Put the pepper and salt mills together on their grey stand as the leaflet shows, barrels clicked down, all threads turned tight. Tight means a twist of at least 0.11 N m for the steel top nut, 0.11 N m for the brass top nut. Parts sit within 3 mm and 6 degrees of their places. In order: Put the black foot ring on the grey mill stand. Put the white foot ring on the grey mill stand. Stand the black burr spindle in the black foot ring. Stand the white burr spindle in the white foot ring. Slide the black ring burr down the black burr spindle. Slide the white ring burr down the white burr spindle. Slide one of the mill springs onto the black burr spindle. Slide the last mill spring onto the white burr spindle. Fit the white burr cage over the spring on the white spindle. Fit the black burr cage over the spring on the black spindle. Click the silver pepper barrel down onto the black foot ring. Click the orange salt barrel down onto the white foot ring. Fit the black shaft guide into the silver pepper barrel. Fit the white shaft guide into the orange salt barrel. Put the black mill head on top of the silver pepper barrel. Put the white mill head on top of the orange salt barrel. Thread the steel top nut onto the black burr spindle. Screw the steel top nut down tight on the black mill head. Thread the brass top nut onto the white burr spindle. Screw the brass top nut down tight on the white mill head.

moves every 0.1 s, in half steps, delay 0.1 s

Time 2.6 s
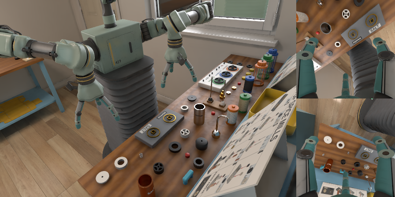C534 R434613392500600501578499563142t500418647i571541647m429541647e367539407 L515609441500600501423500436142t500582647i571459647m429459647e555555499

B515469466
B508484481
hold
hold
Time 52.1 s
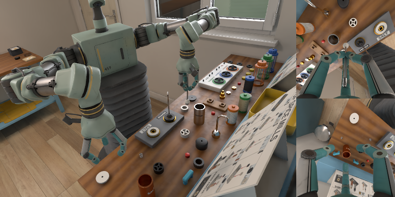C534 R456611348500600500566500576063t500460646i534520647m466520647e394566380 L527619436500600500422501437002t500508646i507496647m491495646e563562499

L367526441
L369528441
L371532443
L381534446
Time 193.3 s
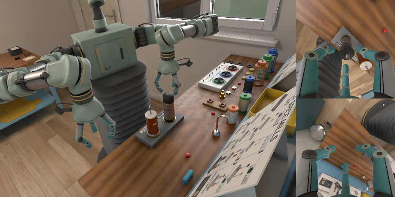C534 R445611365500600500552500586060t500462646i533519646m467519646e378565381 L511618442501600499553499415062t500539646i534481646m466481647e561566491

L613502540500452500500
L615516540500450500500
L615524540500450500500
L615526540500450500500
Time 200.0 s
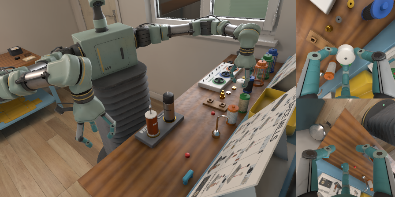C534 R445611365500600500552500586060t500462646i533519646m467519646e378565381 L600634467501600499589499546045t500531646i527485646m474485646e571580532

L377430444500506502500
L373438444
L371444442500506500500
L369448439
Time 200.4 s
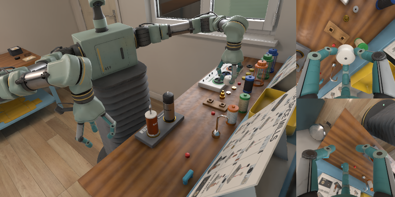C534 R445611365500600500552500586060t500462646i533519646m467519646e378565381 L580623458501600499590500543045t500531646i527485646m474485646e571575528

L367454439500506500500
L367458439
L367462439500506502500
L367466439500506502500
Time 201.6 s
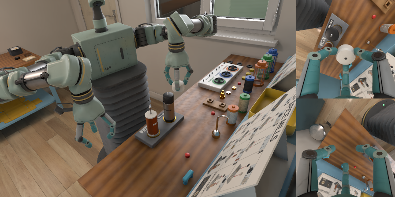C534 R445611365500600500552500586060t500462646i533519646m467519646e378565381 L515607427501600500594500535045t500531646i527485646m474485646e557566484

L369484441500504500500
L375490444
L395498454498502500500
L419508464
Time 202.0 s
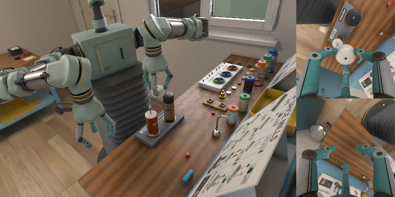C534 R445611365500600500552500586060t500462646i533519646m467519646e377565381 L494605417501600500594499533045t500531646i527485646m474485646e543563467

L448516479
L474518491
L490514498
hold
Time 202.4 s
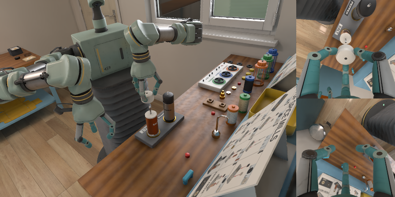C534 R445611365500600500552500586060t500462646i533519646m467519646e378565381 L486607413501600500594499533045t500531646i527485646m474485646e536565460

hold
hold
L500498504
hold
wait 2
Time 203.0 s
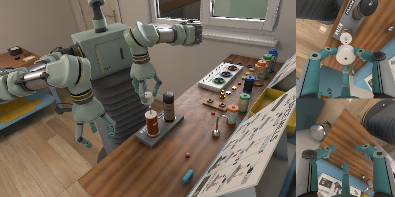C534 R445611365500600500552500586060t500462646i533519646m467519646e377565381 L485608413501600499594500533045t500531646i527485646m474485646e536566459

hold
hold
hold
Li488508496m512508495
L504498506
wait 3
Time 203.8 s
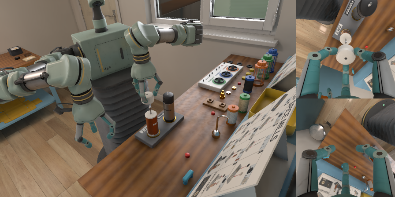C534 R445611365500600500552500586060t500462646i533519646m467519646e378565381 L486608413500600499594500533045t500531646i527485646m474485646e536566459

hold
L504506516
L507516528500500498500
L507526530
L504530522
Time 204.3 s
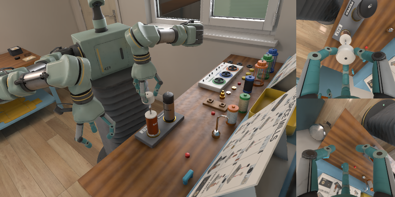C534 R445611365500600500552500586060t500462646i533519646m467519646e378565381 L486609415501600499594499533045t500531646i527485646m474485646e537567460

L502532512
L500530506
L500528504
L500522504
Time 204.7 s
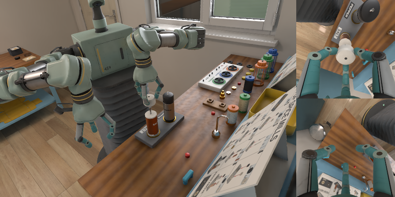C534 R445611365500600500552500586060t500462646i533519646m467519646e378565381 L487615417501600500594499533045t500531646i527485646m474485646e539571461

L502514504
hold
hold
hold
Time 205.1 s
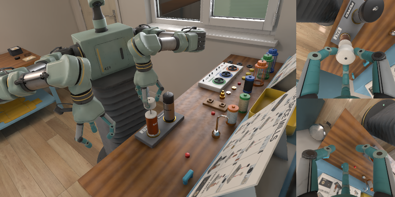C534 R445611365500600500552500586060t500462646i533519646m467519646e377565381 L487618417501600500594499533045t500531646i527485646m474485646e539573461

hold
L500514502
L500532502
L500544504
L500544504
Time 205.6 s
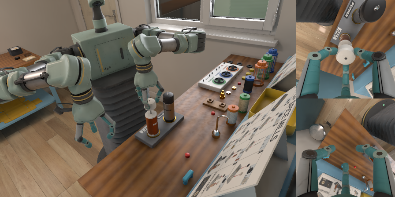C534 R445611365500600500552500586060t500462646i533519646m467519646e377565381 L487621417501600500594499533045t500531646i527485646m474485646e540576461

L500538504
L500528502
L500518502
hold
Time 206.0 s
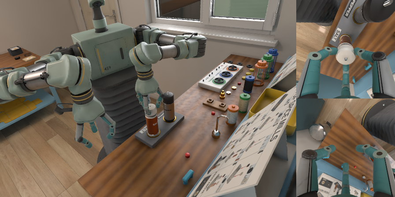C534 R445611365500600500552500586060t500462646i533519646m467519646e378565381 L487627417501600500594499533045t500531646i527485646m474485646e540580461

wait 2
Lt500492498i491507497m509506497
Lt500497499i497502499m503502499
Lt500501500i501500500m499500500
Lt500502500i502499500m498499500
Lt500503500i503498500m497498500
Lt500504500i503498500m497498500
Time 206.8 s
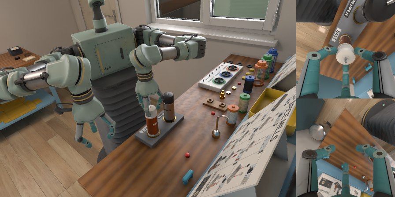C534 R445611365500600500552500586060t500462646i533519646m467519646e377565381 L487628417501600500594499533050t500534646i529484646m472484646e540580461

Lt500504500i504497500m496497500
hold
Lm497498500
hold
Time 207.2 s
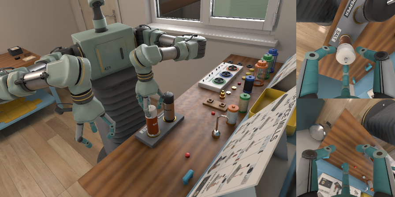C534 R445611365500600500552500586060t500462646i533519646m467519646e378565381 L487628417501600500594499533059t500538646i533481646m468481646e540581461

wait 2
L500494504
L500478504
L504458506
L522434516500496500500
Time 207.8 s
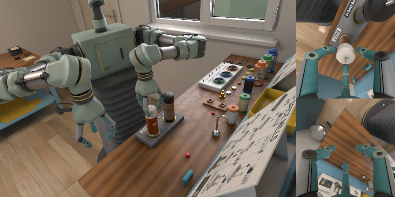C534 R445611365500600500552500586060t500462646i533519646m467519646e378565381 L487627417501600500594499533060t500538646i533481646m467481646e540580461

L545420533500492500500
L575430555500486500500
L599450572500480500500
L614476582500476500500
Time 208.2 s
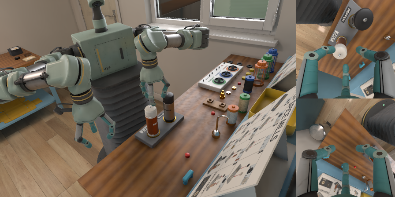C534 R445611365500600500552500586060t500462646i533519646m467519646e378565381 L495616423501600500593499537061t500538646i533481646m466481646e544572466

L620492584500474500500
L620506586500474500500e576520619
L620514586500476500500
L620520586500476500500
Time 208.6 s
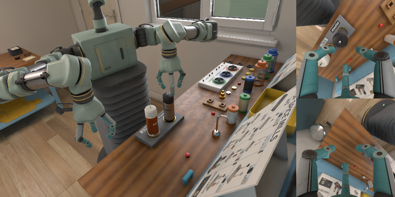C534 R445611365500600500552500586060t500462646i533519646m467519646e377565381 L514615436501600499586499550061t500538646i533481646m466481646e558572484

L620522586500474500500
L618526586502474500500
L618530584502474500500
L616532584500474500500
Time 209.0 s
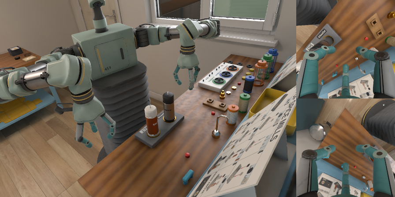C534 R445611365500600500552500586060t500462646i533519646m467519646e377565381 L534619449501600500578500562061t500538646i533481646m466481646e568576506

L616534582500474500500
L616536582500476500500
L616536582500476500500
L614540582500474498500
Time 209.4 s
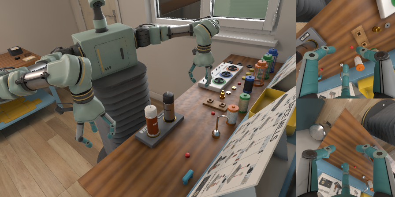C534 R445611365500600500552500586060t500462646i533519646m467519646e378565381 L554625462500600500569500573061t500538646i533481646m466481646e571580527

L614542582500474498500
L612548582500474498500
L610552580500474500500
L609558578500474500500
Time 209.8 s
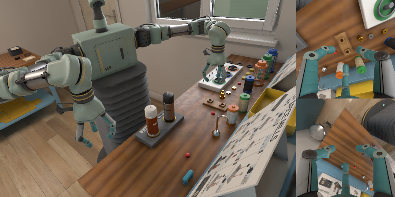C534 R445611365500600500552500586060t500462646i533519646m467519646e378565381 L573632475500600500557500582061t500538646i533481646m466481646e570583543

L605564574500476498500
L595576570500480498500
L583584562500484498500
L559582545
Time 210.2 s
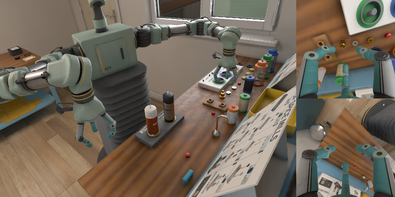C534 R445611365500600500552500586060t500462646i533519646m467519646e378565381 L590644487500600500546500589061t500538646i533481646m466481646e568586553

L535570527
L516550512
L504532504
hold
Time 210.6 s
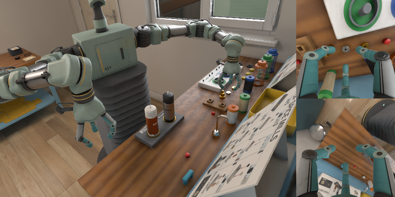C534 R446611365500600500552500586060t500462646i533519646m467519646e378565381 L597655491500600500544500590061t500538646i533481646m466481646e567589556

hold
hold
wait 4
L496496498
L494496498
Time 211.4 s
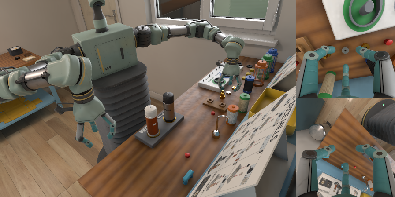C534 R445611365500600500552500586060t500462646i533519646m467519646e378565381 L597657491501600500544500590061t500538646i533481646m466481646e567590555

hold
L496496500
hold
hold
L498518500502500500500t500493500i494504500m506503500
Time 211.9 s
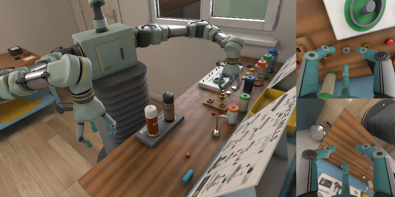C534 R445611365500600500552500586060t500462646i533519646m467519646e378565381 L596657491501600500544500590061t500538646i533481646m466481646e567590555

L500538500t500489500i490506500m510506500
L498550500t500490500m510506500
L498544502t500497499i496502499m504503499
L498526502t500498500i498501500m502501500
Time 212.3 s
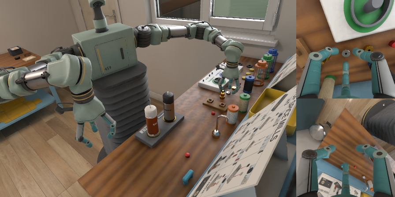C534 R445611365500600500552500586060t500462646i533519646m467519646e378565381 L596663491500600501544499590040t500528646i524486646m475486646e567592554

Lt500498499i497502499m503501499
Lt500493499i492505498m508504498
Lt500500501i499500500m501501500
Lt500497500i495502499m505503499
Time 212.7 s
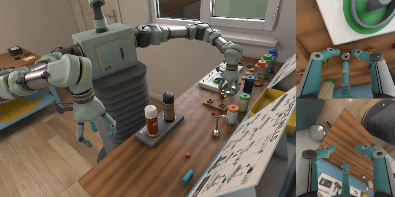C534 R445611365500600500552500586060t500462646i533519646m467519646e378565381 L596666491500600500544499590030t500524645i520489645m480488645e567593554

Lt500502501i503498502m497498502
hold
Lm497498501
hold
hold
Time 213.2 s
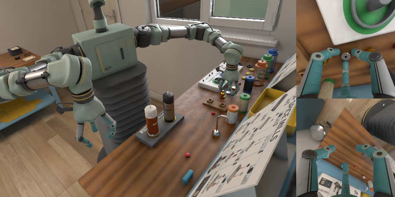C534 R445611365500600500552500586060t500462646i533519646m467519646e378565381 L596666491500600500544499590035t500525646i522487647m478487647e567593554

Lt500495500i496503500m504503500
hold
Lt500495500i495503500m504502500
Lt500495500i495503500m504502500
Lt500495500i495503500m504502500
